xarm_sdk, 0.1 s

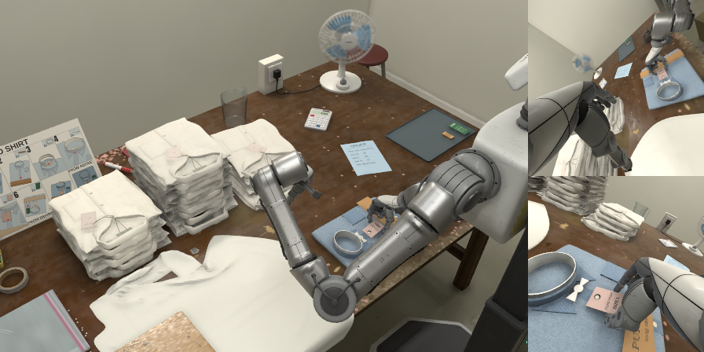R 394 58 47, 1 21 -98, 100 -7 0, 28, tips 13 18 134, 16 78 135, 7 47 78, -11 44 69. L 447 399 342, 23 7 -97, -39 92 -3, 104, tips 9 10 133, 25 -112 135, 6 -113 135, -11 -113 131. Base. Camera -369 1155 1373, 60 -47 -65, -61 -79 0
right.set_servo_cartesian([393.8, 57.7, 47.0, -179.7, -12.3, 86.1])
right.set_gripper_position(233)
right.move_thumb(13.2, 17.5, 133.6)
right.move_index(16.2, 77.7, 135.4)
right.move_middle(6.5, 46.5, 78.2)
right.move_ring(-10.8, 43.7, 69.5)
left.set_servo_cartesian([447.3, 399.3, 342.0, -178.2, 13.8, -156.3])
left.set_gripper_position(850)
left.move_thumb(8.8, 10.1, 132.7)
left.move_index(24.6, -112.0, 134.6)
left.move_middle(6.2, -112.7, 135.3)
left.move_ring(-10.9, -112.9, 131.3)
base.move(0.0, 0.0, 0.0)

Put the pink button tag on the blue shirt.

right.set_servo_cartesian([393.3, 58.4, 46.2, -179.8, -12.4, 86.1])
right.set_gripper_position(213)
right.move_thumb(13.2, 18.9, 133.5)
right.move_index(16.1, 76.0, 134.8)
right.move_middle(6.5, 46.6, 78.2)
right.move_ring(-10.8, 43.7, 69.4)
left.move_thumb(8.8, 10.0, 133.0)
left.move_index(25.0, -112.2, 134.6)
left.move_middle(6.1, -112.9, 135.3)
left.move_ring(-10.9, -112.5, 131.2)
